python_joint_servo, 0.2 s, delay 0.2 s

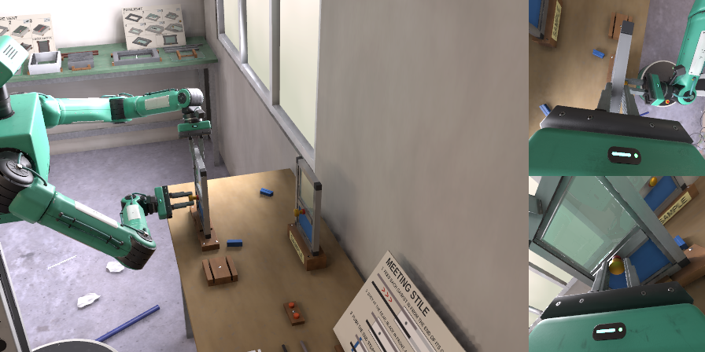R joints 49 4 -99 88 -41 -91 -43, 592 105 143, 100 0 0, 0 -80 -60, 27. L joints 67 35 -57 92 90 -88 -39, 636 124 300, 0 -47 -89, -100 1 0, 19. Torso joints 777. Base. Camera 388 -1675 1253, 23 84 -50, 96 -27 -1
right.servo_j([0.863, 0.070, -1.722, 1.536, -0.715, -1.588, -0.746])
right.gripper.move(0.027)
left.servo_j([1.177, 0.619, -0.987, 1.613, 1.563, -1.543, -0.684])
left.gripper.move(0.019)
torso.move(0.777)
base.move(0.000, 0.000, 0.000)

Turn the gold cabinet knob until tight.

right.servo_j([0.719, 0.077, -1.551, 1.540, -0.855, -1.487, 0.010])
right.gripper.move(0.021)
left.servo_j([1.179, 0.619, -0.986, 1.613, 1.564, -1.544, -0.682])
left.gripper.move(0.000)
torso.move(0.776)
